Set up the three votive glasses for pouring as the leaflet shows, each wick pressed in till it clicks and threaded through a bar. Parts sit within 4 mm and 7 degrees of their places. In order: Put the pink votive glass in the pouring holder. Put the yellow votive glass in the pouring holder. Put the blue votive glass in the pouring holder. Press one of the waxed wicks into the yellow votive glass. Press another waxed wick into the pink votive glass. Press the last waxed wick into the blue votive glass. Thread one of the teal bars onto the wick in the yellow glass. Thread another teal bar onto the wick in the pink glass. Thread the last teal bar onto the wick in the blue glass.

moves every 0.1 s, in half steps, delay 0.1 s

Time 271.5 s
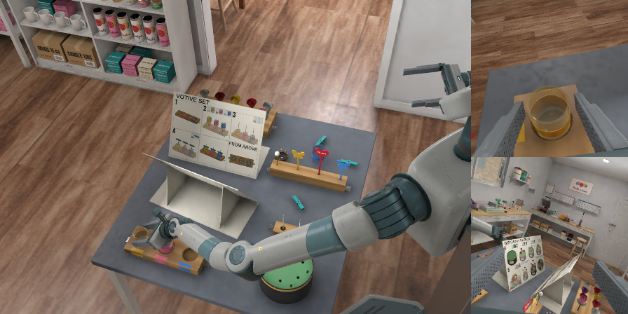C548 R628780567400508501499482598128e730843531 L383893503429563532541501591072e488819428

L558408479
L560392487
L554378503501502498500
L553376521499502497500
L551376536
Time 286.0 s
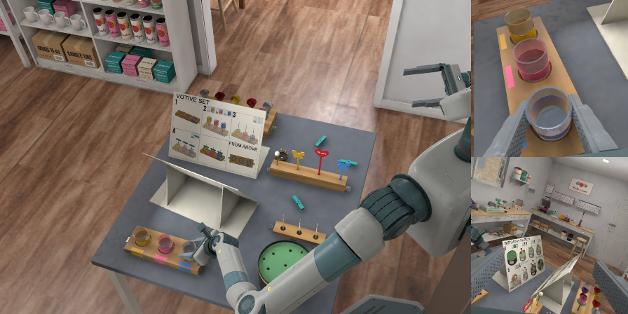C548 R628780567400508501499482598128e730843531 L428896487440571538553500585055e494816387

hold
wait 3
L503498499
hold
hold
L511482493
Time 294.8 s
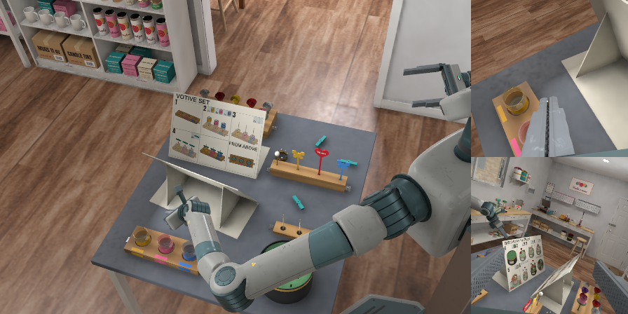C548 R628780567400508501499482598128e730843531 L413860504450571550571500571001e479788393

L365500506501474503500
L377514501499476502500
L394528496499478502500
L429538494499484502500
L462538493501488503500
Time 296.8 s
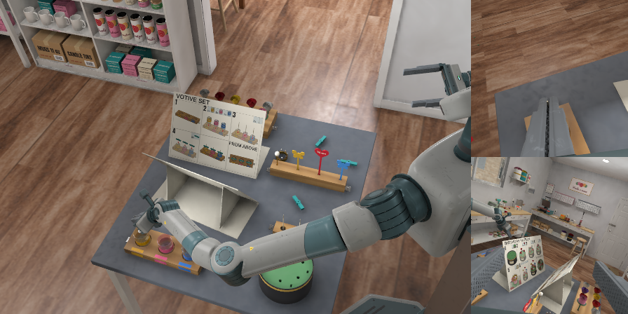C548 R628780567400508501499482598128e730843531 L383871504440571538554500584001e479802417

L501572498498498499500
L501564498
L503548499
L504534498499500502500
L504526498
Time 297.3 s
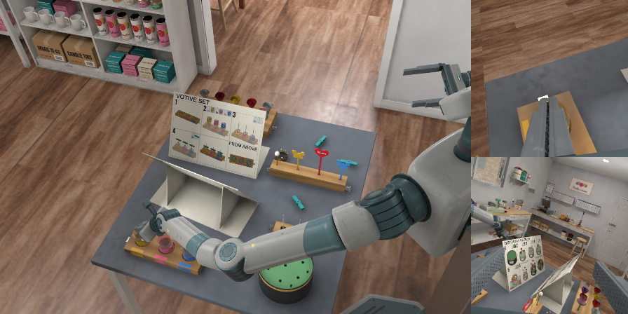C548 R628780567400508501499482598128e730843531 L382884504441571537553500585001e481807423

L502522497
hold
hold
L501516498
hold
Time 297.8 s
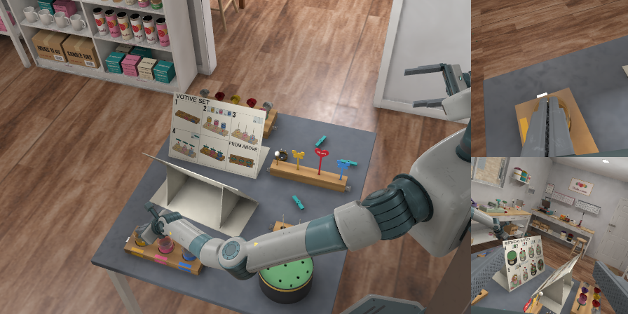C548 R629780567400508501499482598128e730843531 L383887504440570538554500584001e482809425

hold
hold
L501506498
L501496498
L501488498
L501482498
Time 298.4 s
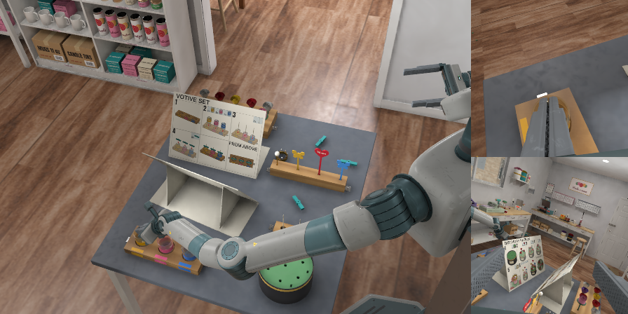C548 R628780567400508501499482598128e730843531 L383887504440571537554501584001e481808425

L502480497
L504482498
hold
hold
hold
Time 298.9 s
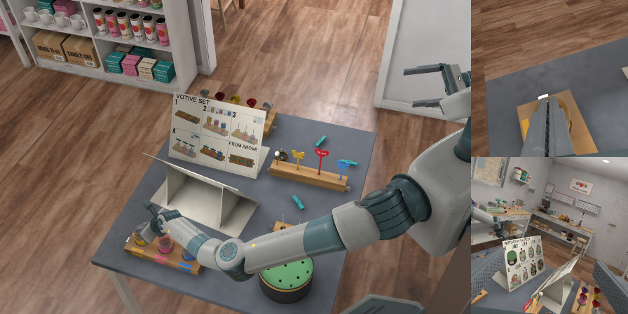C548 R628780567400508501499482598128e730843531 L383884504440571537553501584001e481807423

L503506499
L503514499500500500519
L504514498
hold
hold
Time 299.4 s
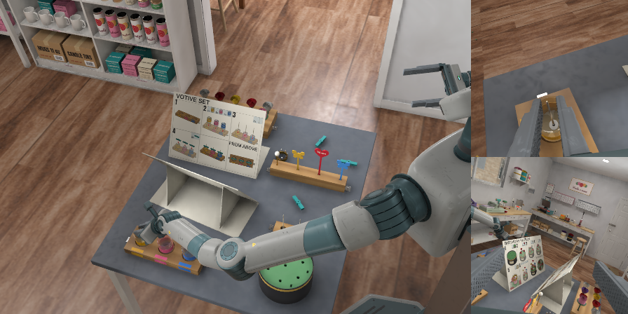C548 R628780567400508501499482598128e730843531 L382887504440571537554501584020e481808424

L503498499
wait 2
L511480493
L522464488
L534442476
L546434472
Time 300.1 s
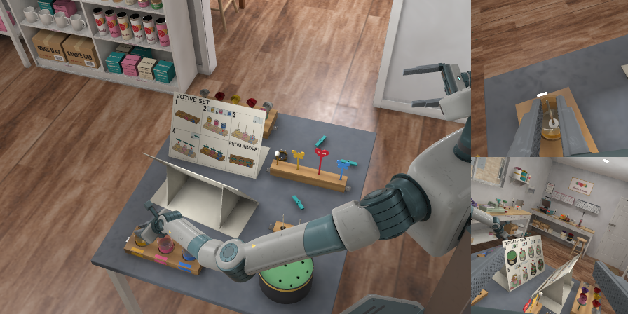C548 R628780567400508501499482598128e730843531 L384885503440571537553501585020e481807421

L564440465
L585456461
L608476459
L623490456
L633500460
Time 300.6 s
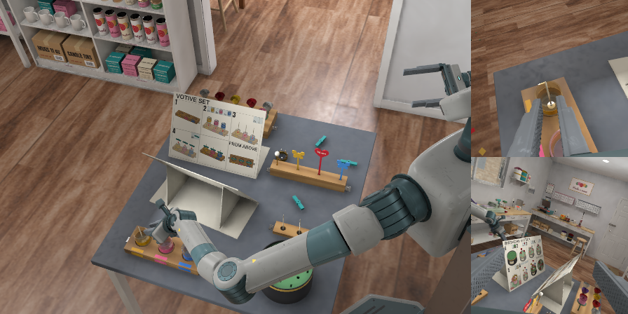C548 R628780567400508501499482598128e730843531 L398874496440571537553501585020e480800401

L639504466
L641502474
L641500481501500498507e515494457
L643498490
L644498495
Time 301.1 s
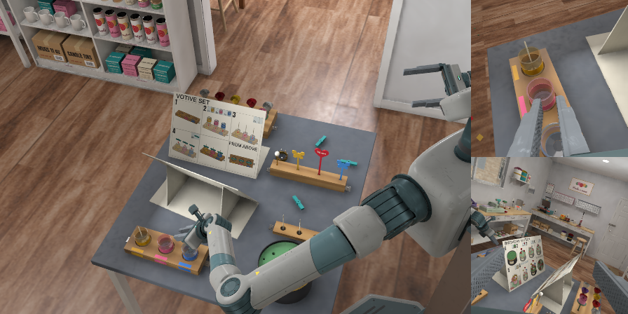C548 R628780567400508501499482598128e730843531 L426874489440571537553501585028e483795387

L643496501
L644494507500500500504
L644494511
L643494513
L641494515
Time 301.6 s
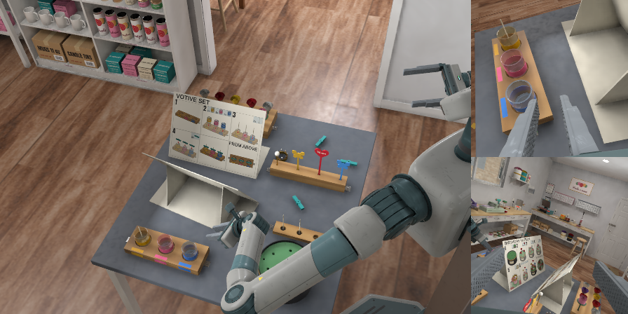C548 R628780567400508501499482598128e730843531 L457873490440571538553500585031e486799384

L640492516500500500505
L639492518
L640494521
L640496521
L640496521500500500504
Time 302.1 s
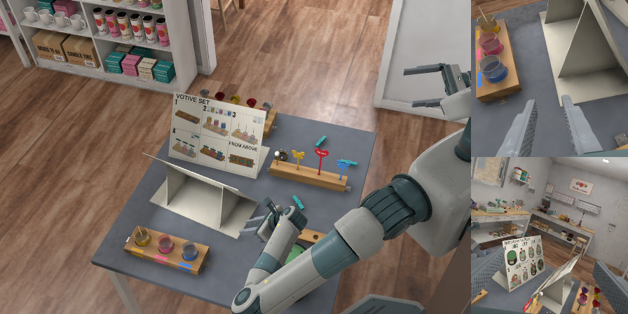C548 R628780567400508501499482598128e730843531 L487872493440571538554500584036e492816391

L638498520
L638500520
L638506520
L638508520
L633514521e615598562
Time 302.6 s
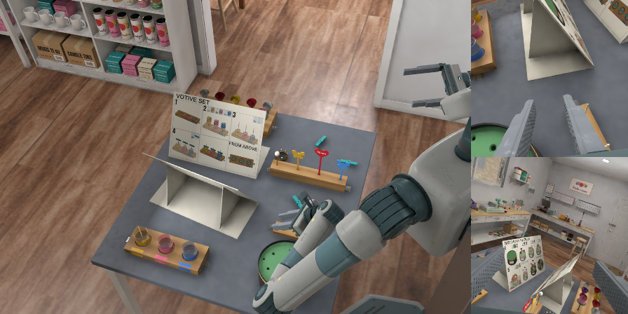C548 R628780567400508501499482598128e730843531 L519873499440571538554500584040e511843408

L621518521e636594539
L590524518e629576512
L557526514e599550496
L526518507e557526491
hold
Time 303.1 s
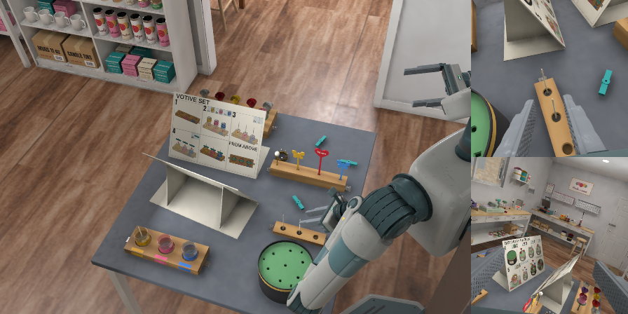C548 R628780567400508501499482598128e730843531 L539877503440571537553500585040e532856413

hold
hold
L499500497
hold
L496508500e504502493
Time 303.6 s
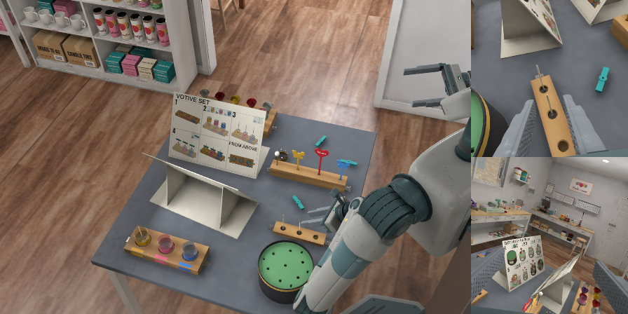C548 R628780567400508501499482598128e730843531 L541878503440571538553500585040e535858412

L485520505e514504481
L476536509500500500489e514502473
L469546512e503496476
L469548512500500500491e492494483
L473542514
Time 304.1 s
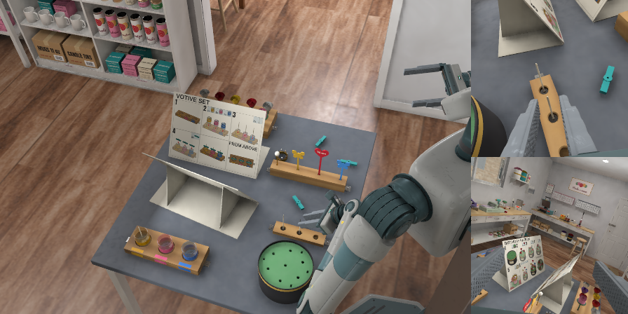C548 R628780567400508501499482598128e730843531 L537884505440571537553501585020e537858409

L479530511
hold
L496506500
hold
L499500497501502498480
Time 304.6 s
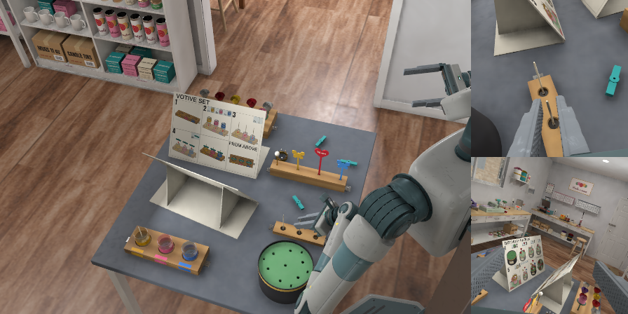C548 R628780567400508501499482598128e730843531 L533889507440571537553501585020e536857408

hold
hold
L501498498500500500500
hold
hold
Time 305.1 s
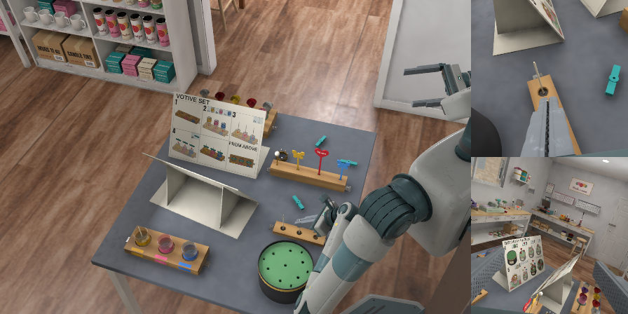C548 R628780567400508501499482598128e730843531 L533889507441571538554500584001e535857407

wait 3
L498500496
hold
L498500496
hold
hold
L499484497
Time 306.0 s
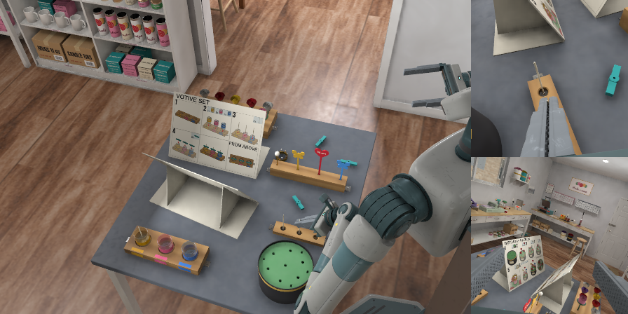C548 R628780567400508501499482598128e730843531 L533890507441571538554500584001e535857407

L498468496
L488452493
L472446485
L441448473
L411452461
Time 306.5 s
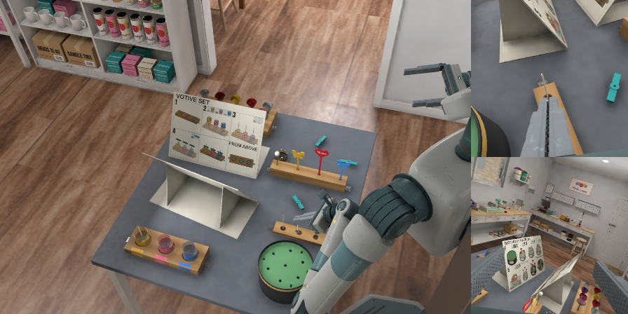C548 R628780567400508501499482598128e730843531 L529881505441571538554500584001e531855407

L388456457
L377462455
L374466460
L372468463
L371468469e421408442
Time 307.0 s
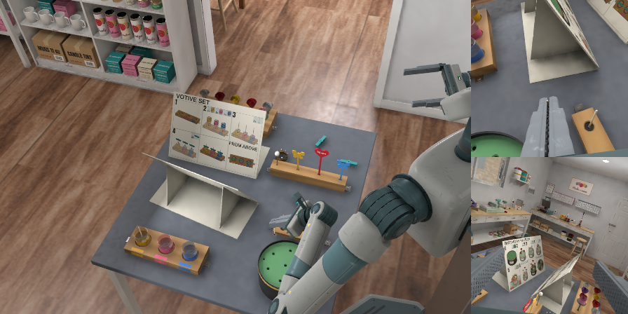C548 R628780567400508501499482598128e730843531 L506874497441571538554500584001e515842396

L369470473
L368470477
L368470482
L366472488
L368472493
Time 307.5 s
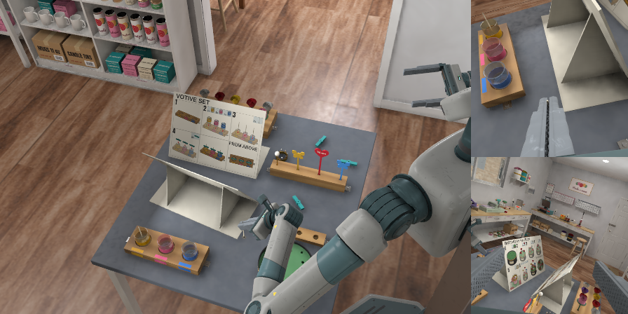C548 R628780567400508501499482598128e730843531 L478868492441571538554500584001e499822385

L367474498e461430487
L368474501e468442494
L366476504
L366478507
L365482508
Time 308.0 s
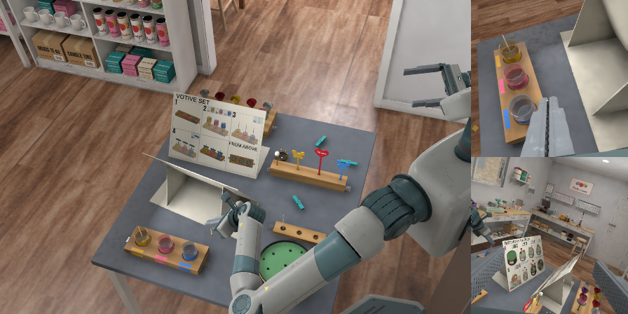C548 R628780567400508501499482598128e730843531 L449863493441571538554500584001e490806383

L367488510
L367494510
L368500508
L376512503
L390524500e494522543
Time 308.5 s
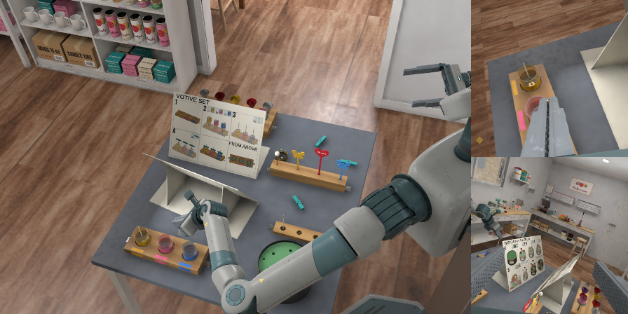C548 R628780567400508501499482598128e730843531 L419862495441571538554500584001e485802388

L420532495
L451534496
L480526497
hold
hold
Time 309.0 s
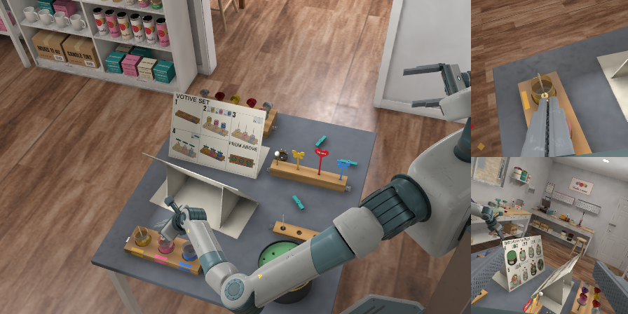C548 R628780567400508501499482598128e730843532 L405869495441571538554500584001e485806395

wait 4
L504496500
hold
hold
hold
L504514500
L504532500
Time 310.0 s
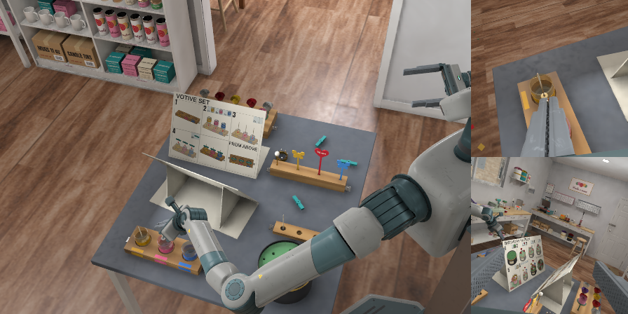C548 R628780567400508501499482598128e730843532 L405869495441571538554500584001e485806395

L506556499
L504568498
L506568499
L506560499502498501500
L504544498
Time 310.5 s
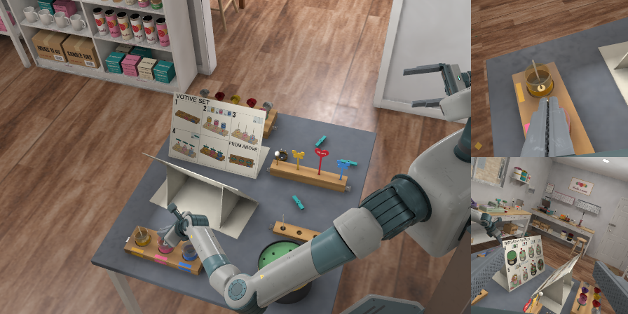C548 R628780567400508501499482598128e730843532 L406880495441571538554500584001e487812398

L503534499
L501524498500500500500
L503520499
L503520499
hold
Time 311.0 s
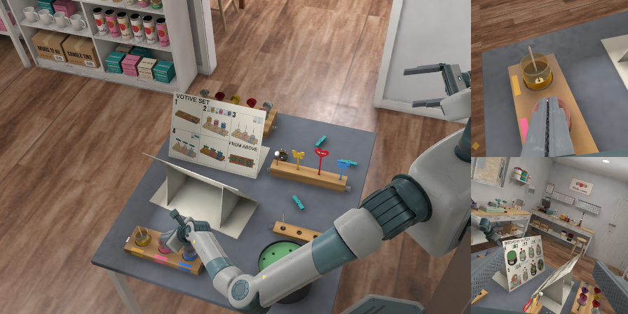C548 R628780567400508501499482598128e730843531 L406887495440570538553500585001e489816399

hold
hold
hold
hold
L503508499
L503498499
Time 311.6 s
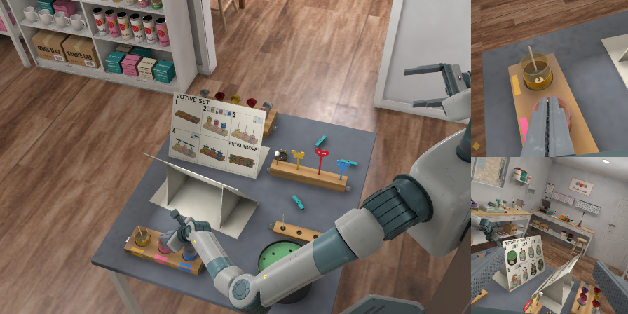C548 R628780567400508501499482598128e730843532 L406887495440570538553500585001e489816400

L503490499e501500498
L503482499
L503480499
hold
hold
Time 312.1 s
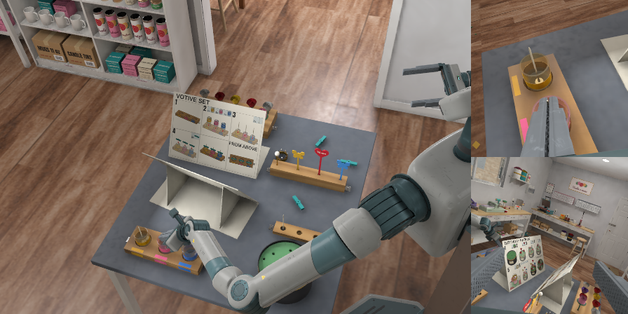C548 R627780567400508501499482598128e730843531 L406885495441571538553500585001e489815399

hold
hold
hold
hold
L503506499
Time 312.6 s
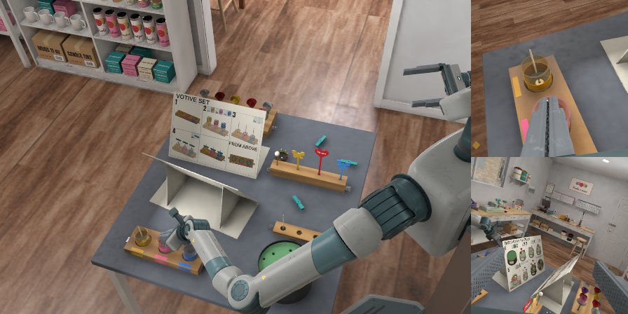C548 R628780567400508501499482598128e730843531 L406885495441571538553500585001e489815399

L503514499500500500519
L503514499
hold
hold
hold
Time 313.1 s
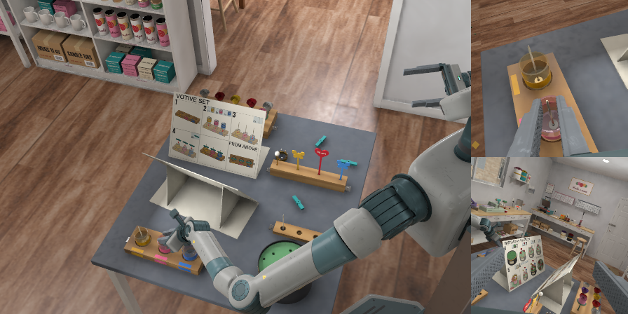C548 R628780567400508501499482598128e730843531 L406887495441571538553500585020e489816400

hold
L511482493
L520466487
L533444478
L548432471
L571430469
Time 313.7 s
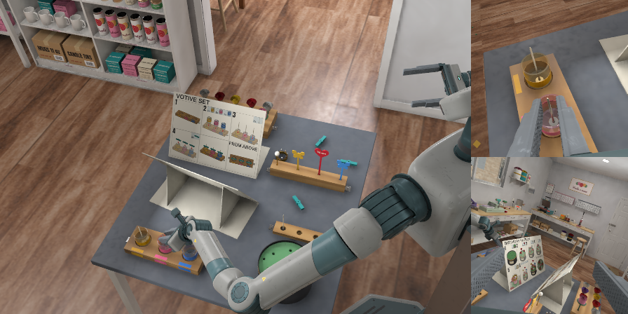C548 R628780567400508501499482598128e730843531 L409883493441571538553500585020e489813396

L594442469
L616462475e511474441
L631478487
L639488496
L640490502500500500507
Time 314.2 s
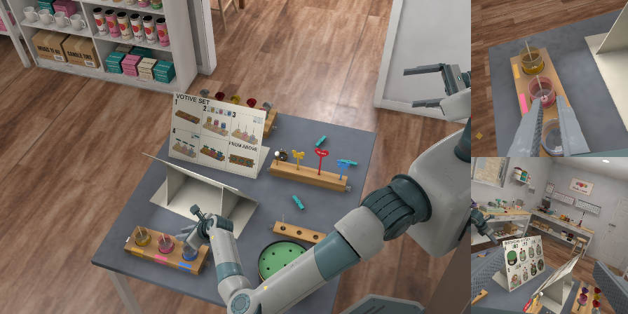C548 R628780567400508501499482598128e730843531 L428872488440571538553500585020e490805382

L641492507
L641494512e531550500
L640494514e534562509
L640496516500500500506e538572519
L638494520e540578530
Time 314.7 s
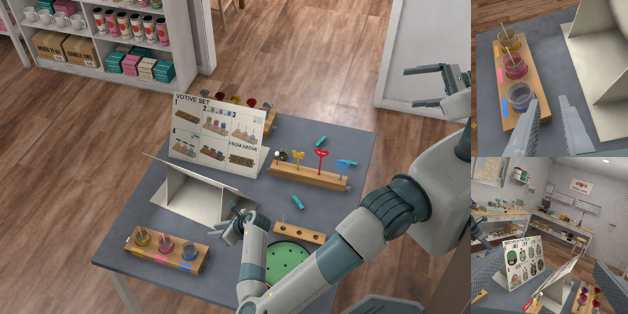C548 R628780567400508501499482598128e730843531 L461870490440571538554500584033e496815380

L638496524e546586540
L637496526e552592549
L638498529500500500507e559596557
L636500530e566598564
L634504534
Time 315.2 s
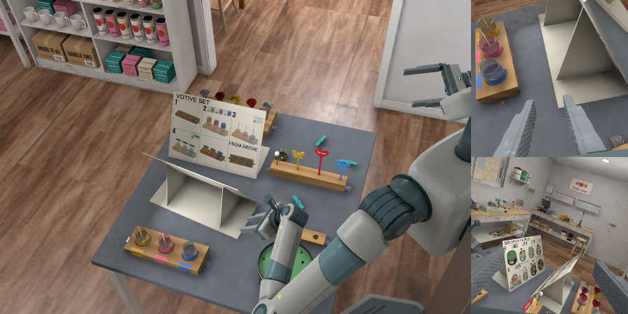C548 R628780567400508501499482598128e730843531 L487870495440571538554500584040e505830388

L633508535
L630512541
L621520544
L608528546
L575532539
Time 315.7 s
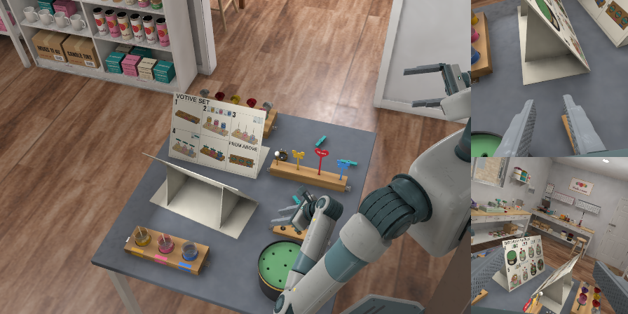C548 R628780567400508501499482598128e730843532 L515872503440571538554500584040e521849404

L541532528
L514522516
hold
L500504500
hold
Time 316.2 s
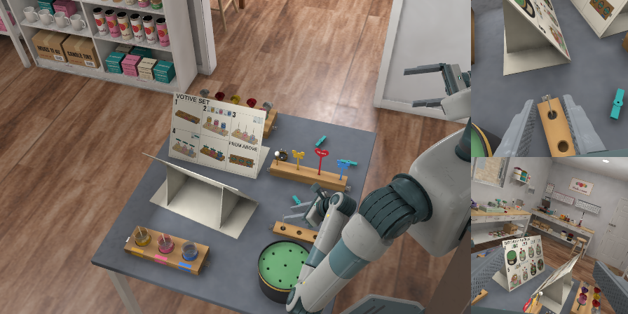C548 R628780567400508501499482598128e730843531 L525878509440571538553500585040e530855411

hold
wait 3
L496498495
hold
hold
L499500497
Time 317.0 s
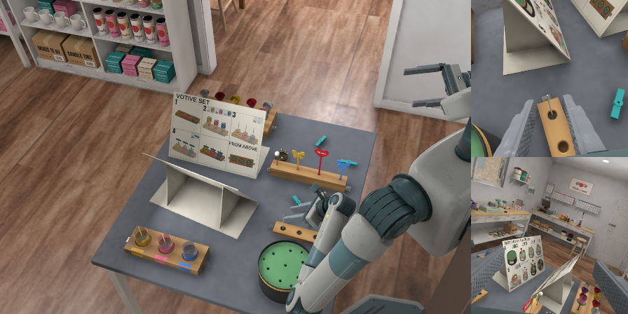C548 R628780567400508501499482598128e730843531 L525878509440571538554500584040e529855411

hold
hold
L492514502
L482528506500500500489
L472542511
L468548513500500500482
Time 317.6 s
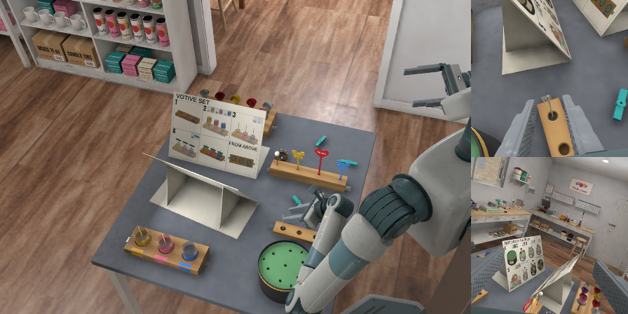C548 R628780567400508501499482598128e730843531 L522882510440571538553500585029e528854410

L473546514
L478538512e500498496
L487522506e502500497
L494510501
hold
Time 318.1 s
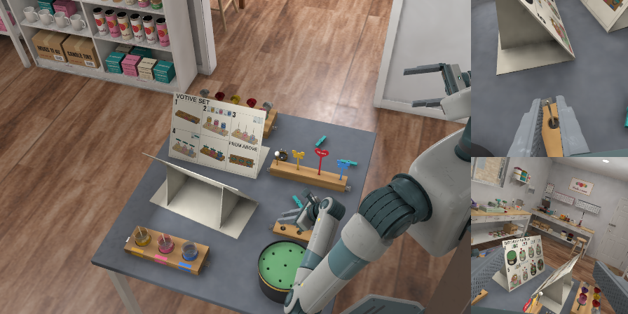C548 R628780567400508501499482598128e730843531 L518889513440571538553500585020e528854409

L499500497500500500480
hold
hold
hold
hold
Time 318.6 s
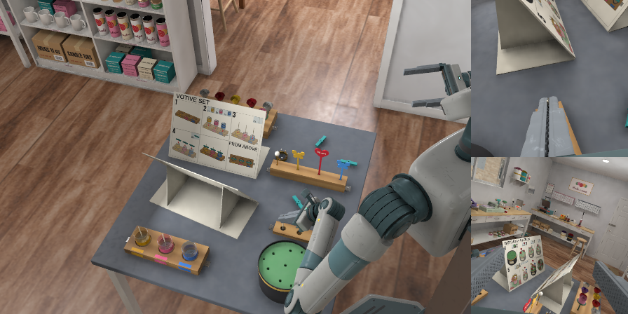C548 R628780567400508501499482598128e730843531 L518889513440571538553500585001e528854409

hold
L501482498
L499466497
L489450491
L476444483
L447444465
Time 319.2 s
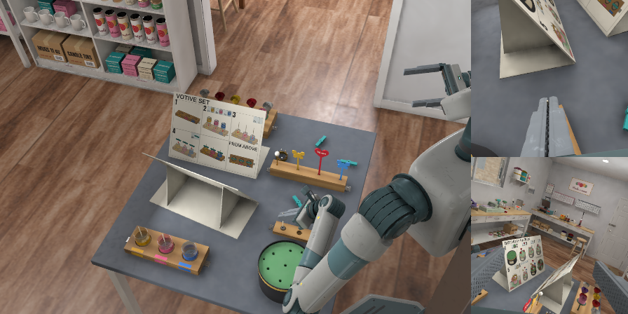C548 R628780567400508501499482598128e730843531 L517884512440571538553500585001e527853410

L421448449
L400456438
L389462436
L384468437e425410416
L381470441e430404419
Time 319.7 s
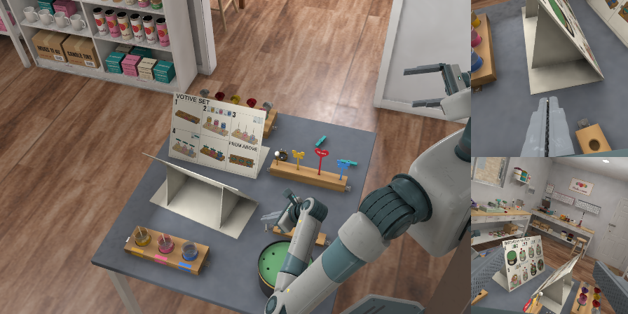C548 R628780567400508501499482598128e730843531 L496874500440571538554500584001e510838395

L379474449e433400426
L376476454e437398435
L373478462e441398447
L372478468e449404457
L369478476e454410467
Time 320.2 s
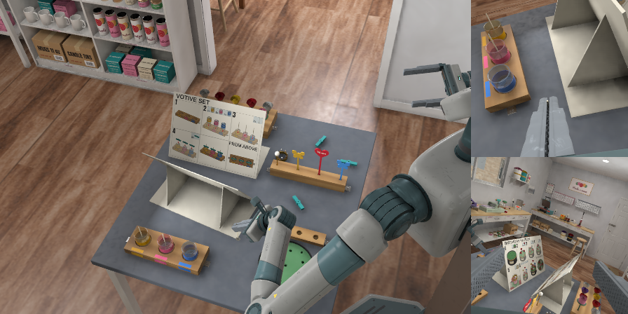C548 R628780567400508501499482598128e730843531 L472870491440571538553500584001e499820383

L369480480e462420479
L368478485e465430488
L369480487502500501500e470440495
L375484486e477454500
L387494484
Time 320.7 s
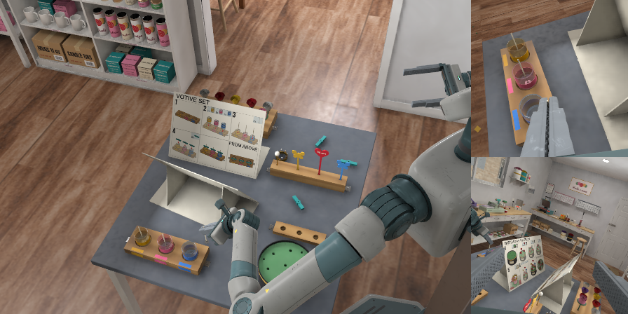C548 R628780567400508501499482598128e730843531 L444866488440571538554500584001e490803379

L417506486
L448516489
L478514494
L493506496
hold
